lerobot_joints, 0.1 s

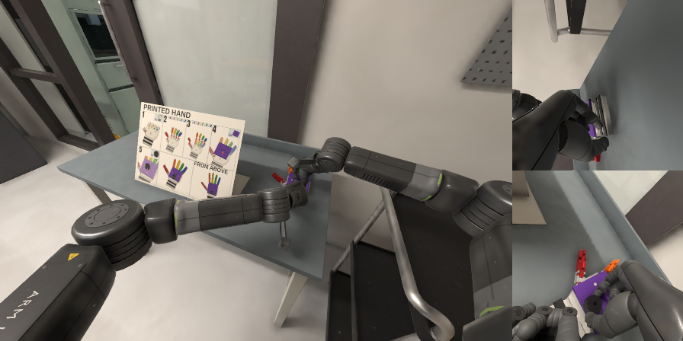R joints 92 62 -87 104 60 -63 49, 562 -301 35, 0 0 -100, 100 -1 0, 14, tips 14 25 124, 15 65 125, 7 45 63, -10 42 57, -22 41 51. L joints 86 -5 -92 85 31 -52 3, 509 -238 24, 72 -1 -69, 0 100 -1, 5, tips 15 -32 125, 15 -61 126, 6 -44 74, -10 -40 66, -21 -40 60. Torso joints 212. Base. Head -14 32. Camera 141 -24 470, 76 -20 -62, -24 -97 3
{"right_j1.pos": 92.1, "right_j2.pos": 61.5, "right_j3.pos": -86.5, "right_j4.pos": 103.6, "right_j5.pos": 60.5, "right_j6.pos": -63.3, "right_j7.pos": 48.9, "right_grip.pos": 15, "right_thumb_x.pos": 14.4, "right_thumb_y.pos": 25.5, "right_thumb_z.pos": 124.3, "right_index_x.pos": 15.2, "right_index_y.pos": 64.6, "right_index_z.pos": 125.3, "right_middle_x.pos": 6.7, "right_middle_y.pos": 44.7, "right_middle_z.pos": 63.4, "right_ring_x.pos": -9.7, "right_ring_y.pos": 41.9, "right_ring_z.pos": 56.5, "right_little_x.pos": -21.9, "right_little_y.pos": 41.4, "right_little_z.pos": 51.3, "left_j1.pos": 85.9, "left_j2.pos": -5.3, "left_j3.pos": -92.0, "left_j4.pos": 85.1, "left_j5.pos": 31.0, "left_j6.pos": -51.8, "left_j7.pos": 2.9, "left_grip.pos": 5, "left_thumb_x.pos": 14.8, "left_thumb_y.pos": -32.4, "left_thumb_z.pos": 124.6, "left_index_x.pos": 15.4, "left_index_y.pos": -61.2, "left_index_z.pos": 125.6, "left_middle_x.pos": 6.3, "left_middle_y.pos": -43.7, "left_middle_z.pos": 74.4, "left_ring_x.pos": -9.9, "left_ring_y.pos": -40.2, "left_ring_z.pos": 66.2, "left_little_x.pos": -21.5, "left_little_y.pos": -39.5, "left_little_z.pos": 59.9, "t1.pos": 212.4, "forward.pos": 0.0, "left.pos": 0.0, "turn_left.pos": 0.0, "pan.pos": -13.8, "tilt.pos": 31.6}

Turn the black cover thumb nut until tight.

{"right_j1.pos": 92.8, "right_j2.pos": 62.6, "right_j3.pos": -87.5, "right_j4.pos": 101.9, "right_j5.pos": 66.1, "right_j6.pos": -58.3, "right_j7.pos": 38.0, "right_grip.pos": 15, "right_thumb_x.pos": 14.5, "right_thumb_y.pos": 24.7, "right_thumb_z.pos": 124.3, "right_index_x.pos": 15.0, "right_index_y.pos": 65.2, "right_index_z.pos": 125.2, "right_middle_x.pos": 6.9, "right_middle_y.pos": 43.7, "right_middle_z.pos": 64.4, "right_ring_x.pos": -10.0, "right_ring_y.pos": 40.8, "right_ring_z.pos": 57.8, "right_little_x.pos": -21.7, "right_little_y.pos": 40.7, "right_little_z.pos": 51.7, "left_j1.pos": 85.7, "left_j2.pos": -5.4, "left_j3.pos": -92.3, "left_j4.pos": 84.6, "left_j5.pos": 31.5, "left_j6.pos": -51.7, "left_j7.pos": 2.6, "left_grip.pos": 6, "left_thumb_x.pos": 15.6, "left_thumb_y.pos": -32.5, "left_thumb_z.pos": 125.0, "left_index_x.pos": 16.2, "left_index_y.pos": -61.6, "left_index_z.pos": 125.1, "left_middle_x.pos": 6.2, "left_middle_y.pos": -43.3, "left_middle_z.pos": 74.0, "left_ring_x.pos": -9.9, "left_ring_y.pos": -40.3, "left_ring_z.pos": 66.2, "left_little_x.pos": -21.2, "left_little_y.pos": -39.5, "left_little_z.pos": 60.0, "t1.pos": 212.9, "forward.pos": -0.1, "left.pos": 0.0, "turn_left.pos": 0.0, "pan.pos": -13.7, "tilt.pos": 31.6}
